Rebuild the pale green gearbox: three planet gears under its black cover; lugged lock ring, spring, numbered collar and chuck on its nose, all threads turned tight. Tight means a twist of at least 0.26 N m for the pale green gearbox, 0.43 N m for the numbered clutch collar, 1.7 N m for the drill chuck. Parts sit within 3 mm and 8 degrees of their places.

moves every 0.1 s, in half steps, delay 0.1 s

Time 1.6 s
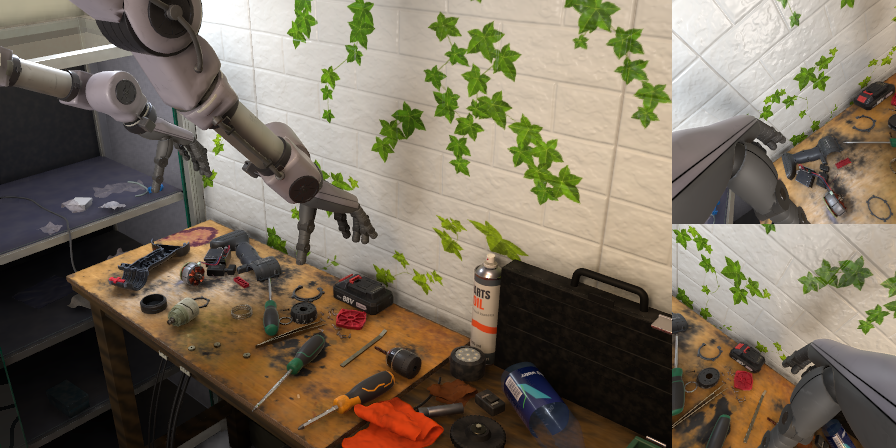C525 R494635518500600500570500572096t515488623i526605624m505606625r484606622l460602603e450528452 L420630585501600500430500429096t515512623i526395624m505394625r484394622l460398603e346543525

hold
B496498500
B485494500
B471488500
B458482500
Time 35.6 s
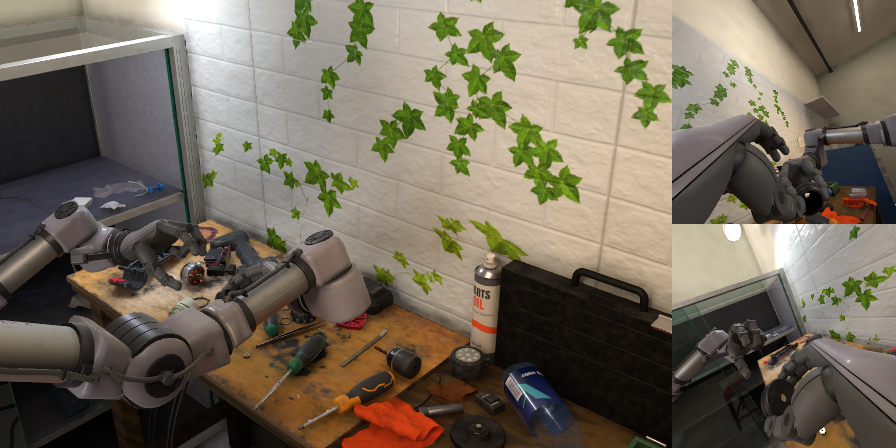C525 R454655506414552499492488599045t515516624i523575625m505576625r488542556l472539551e441625427 L434643517570541441441579485056t515489624i524418625m505418625r489460566l473462559e331654487

R504516499511482470500 L504516526483496536500
R503516497509482468500 L504516526483494536500
R503516497509482468500 L502516527485494534500
R504516499512482468500t503527494r500501500l500501499 L501516526484494533500
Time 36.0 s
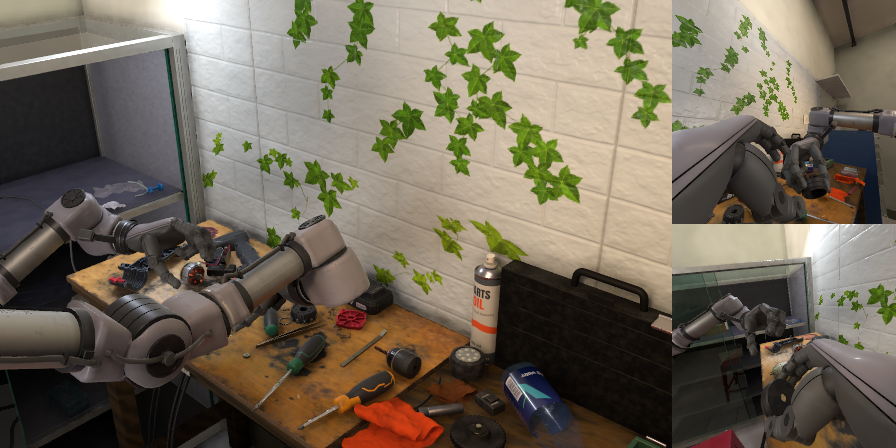C525 R456659505430571493474484595045t515516624i523575625m505576625r488542556l472539551e440621431 L435647523559550437423558474056t515489624i524418625m505418625r489460566l473462559e334652490

R503516497512480468500 L503516524484492533500
R503516497509480468500 L503518524484490533500
R503518497509482468500 L503518524485488534500
R503516497509482468500 L501518523484486533500
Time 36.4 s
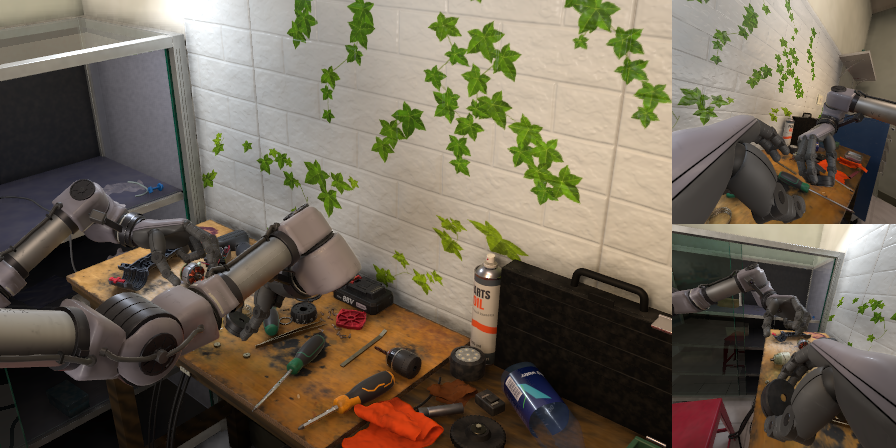C525 R457663505450586491457484589045t515516625i523575625m505576625r488543556l472540550e437622433 L435651528550555433413534464056t515489624i524418625m505418625r489460566l473462559e338649492

R502518496511480467500 L502516520484484533500
R502518496511482470500 L499520520485484532500
R502518496511482470500 L500520521485484532500
R502518496509480468500 L500518518485482529500
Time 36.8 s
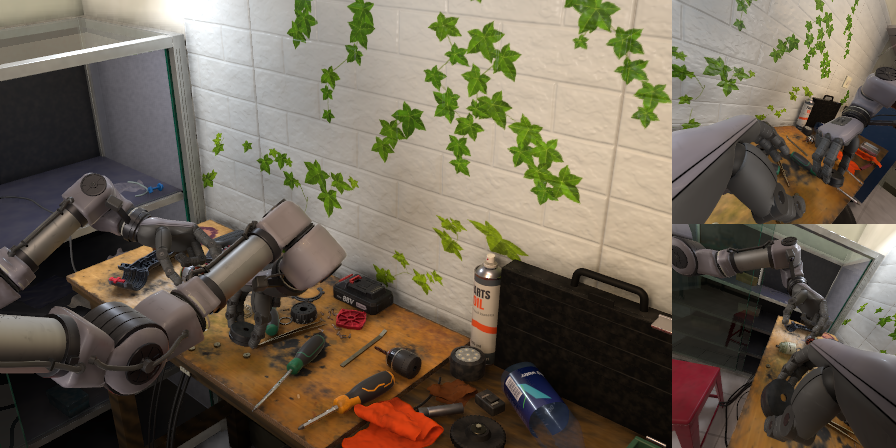C525 R459667504473596493442489581045t515516625i523575625m505576625r488543556l472540550e432626433 L434655533543558431413507451056t515489624i524418625m505418625r489460566l473462559e342647493

R503522497509482468500 L500518518485480529500
R502540496509484474500 L497520518485478529500
R502558496507488481500 L497520518487478530500
R502564499504494489500 L498520515487478530500
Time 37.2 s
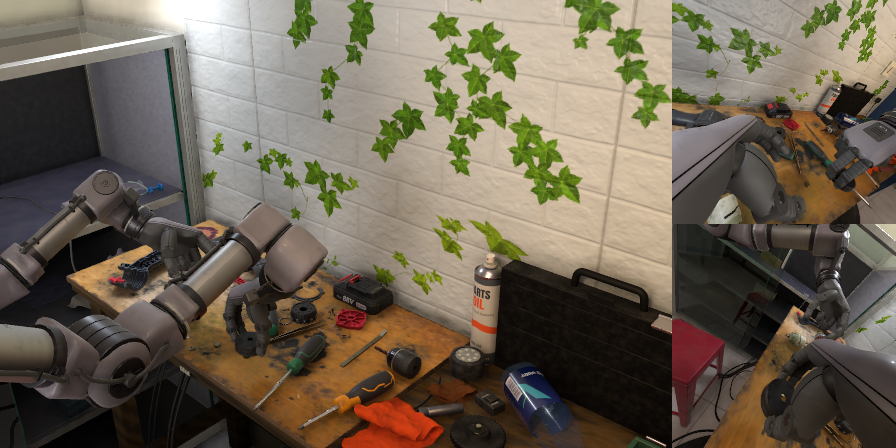C525 R460673503495600499430498572045t515516625i523575625m505576625r488543556l472540550e425631433 L434659537541558430422482440056t515489624i524418625m505418625r489460566l473462559e346645493

R501558502 L499516514487478527500
R501542502 L498516515488476526500
R500526500 L498516515490476528500
R500512500 L496516511490476528500
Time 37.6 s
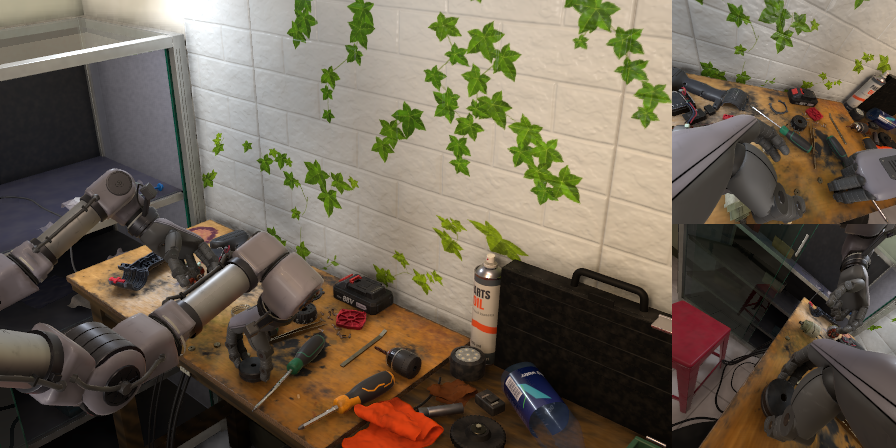C525 R461686503500600500428500570045t515516625i523575625m505576625r488543556l472540550e425632432 L433663541540560431440460431056t515489624i524418625m505418625r489460566l473462559e351643493

L495514512491476529500
R497508497500500500500 L494514511492476528500
R497508497 L494512508494474527500
L491514508495472528500
